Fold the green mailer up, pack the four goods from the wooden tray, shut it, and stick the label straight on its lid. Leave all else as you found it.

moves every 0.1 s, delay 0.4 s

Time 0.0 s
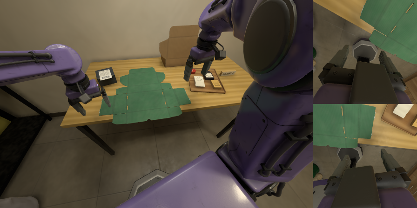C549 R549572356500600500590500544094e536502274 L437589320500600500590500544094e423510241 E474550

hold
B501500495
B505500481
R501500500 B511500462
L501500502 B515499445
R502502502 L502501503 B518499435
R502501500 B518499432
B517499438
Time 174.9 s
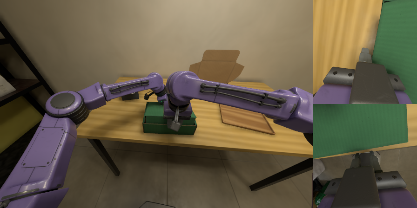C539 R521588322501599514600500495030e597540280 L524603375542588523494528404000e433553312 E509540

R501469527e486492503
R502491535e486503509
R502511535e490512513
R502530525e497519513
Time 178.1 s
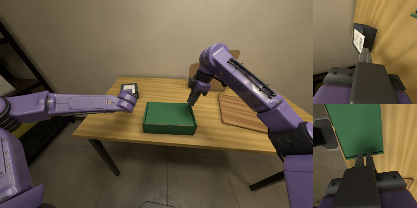C539 R544579349483598501507500600012e599560287 L461590381483544588509590457000e401543293 E509540

L494504516
L492506522
L492506523
L493505521
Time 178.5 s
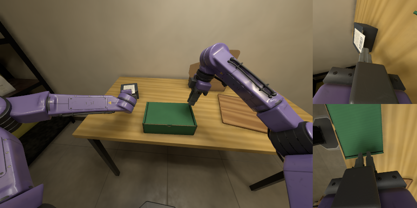C539 R544578349483598501505500600012e598560287 L461590382482544588508590457000e400543293 E509540

L495503518
L496502516
L497502514
hold
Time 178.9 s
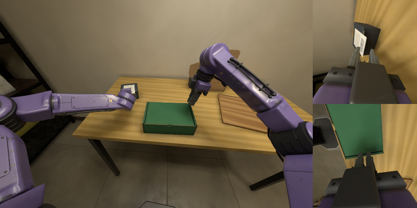C539 R544578349483598501506500600012e598560287 L459592388482544588508590457030e401544294 E509540

L499501505
hold
hold
hold
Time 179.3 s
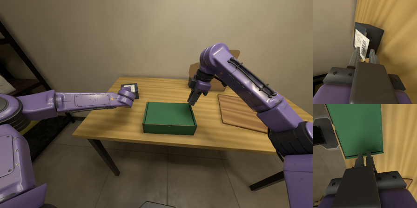C539 R544578349483598501506500600012e598560287 L457593394482544588508590457030e403545296 E509540

L500500500500500500470
hold
hold
hold
hold
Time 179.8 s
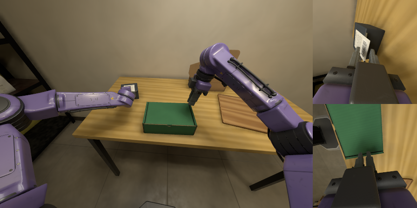C539 R544578349483598501506500600012e598560287 L457593394482544588508590457030e403545296 E509540

hold
L501496493496500499500e496499496
L504472480e492490487
L513453464e491481481
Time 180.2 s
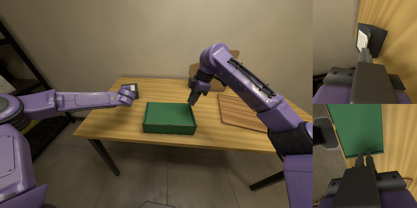C539 R544578349483598501506500600012e598561287 L457591395482541590508591460000e403545296 E509540

L526441446498502499500e494474478
L542451440500504500500e504472485
L558473441501506500500e518472494
L570489443502508501500e531472502
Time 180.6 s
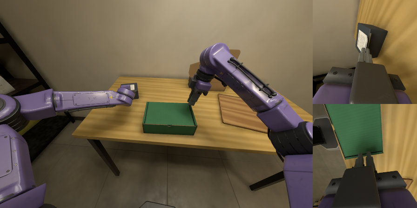C539 R545579349483598501506500600012e599560286 L458588391482543589508590458000e402545294 E509540

L577497443502509501500e542471506
L580498442503510501500e550470506
L580500442502510500500e556470505
L579501443502510500500e561472502
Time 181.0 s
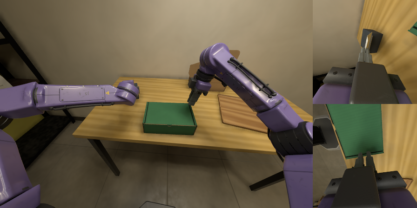C539 R545578349483598501506500600012e599560287 L470574375486543589507591458000e402537290 E509540

L579501444502510500500e564475500
L571502450502509500500e561481497
L558505459502507500500e552487497
L539507471501505500500
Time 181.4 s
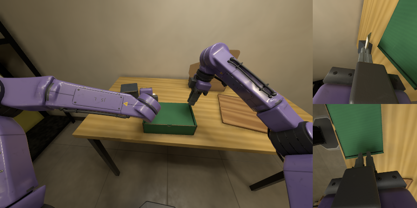C539 R544578349483598501506500600012e598560287 L494573357495540592502592460000e416528292 E509540

L522505484
R499500500
hold
hold
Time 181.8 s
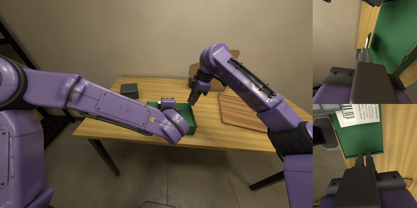C539 R544578349483598501506500600012e598560287 L517574342503538593498593462000e438520291 E509540

hold
R500500500500500500488 L500505500
R498500500 L500510499
R485500501500500497500 L500515499
